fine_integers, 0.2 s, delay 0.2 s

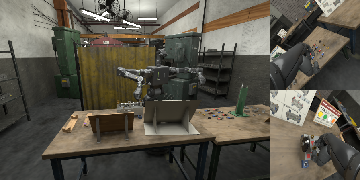R 282 -512 138, 1 0 -100, 57 -82 0, 4, tips 18 33 106, 19 59 107, 7 45 70, -10 41 62, -22 41 56. L 412 359 204, 5 -5 -100, -77 63 -7, 12, tips 17 -28 107, 18 -66 108, 6 -43 74, -10 -40 66, -22 -39 60. Base. Camera 1312 -1233 590, -81 53 -26, 55 84 -1
28216,-51188,13812,29958,9396,89,358,1799,3314,10586,1860,5862,10734,664,4482,6959,-1017,4138,6214,-2185,4099,5595,41174,35927,20444,-13282,28164,-969,1204,1739,-2763,10671,1761,-6594,10818,626,-4340,7405,-969,-3997,6638,-2173,-3878,5977,0,0,0

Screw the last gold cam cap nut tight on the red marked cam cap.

28383,-51145,13908,29949,9394,101,399,794,3373,10564,2812,5880,10739,662,4480,6968,-1020,4139,6231,-2118,4107,5514,41211,35973,20414,-13285,28167,-964,1232,1729,-2763,10671,1790,-6613,10800,625,-4402,7346,-971,-4000,6642,-2158,-3870,5977,11,0,2
